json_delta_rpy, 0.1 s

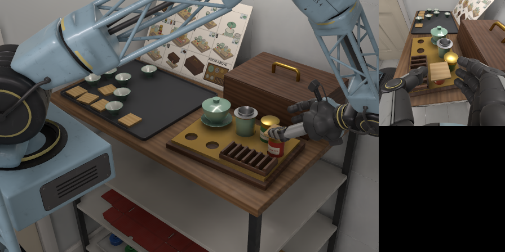R 693 -141 128, 3 84 -54, 100 -4 0, 66, tips 0 -46 176, 30 44 178, 0 44 178, -30 44 178. Base. Camera -198 -745 838, 56 62 -56, 73 -68 -3

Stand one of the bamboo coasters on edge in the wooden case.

{"arm": {"position": {"x": 0.5, "y": -0.2, "z": -2.3}, "rotation": {"roll": 0.9, "pitch": 0.0, "yaw": 1.4}}}
